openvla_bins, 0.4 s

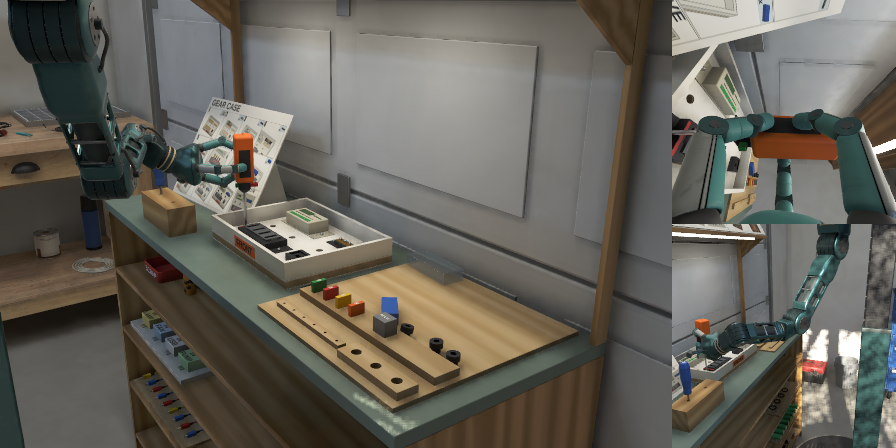R -219 -139 1561, 100 -2 7, 4 -68 -73, 40, tips 0 -22 148, 18 10 148, -37 21 152. Base. Camera 1389, -1 -95 -32

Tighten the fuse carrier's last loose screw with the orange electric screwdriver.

128 129 128 128 128 128 44 128 129 128 128 128 128 129 128 127 128 128 128
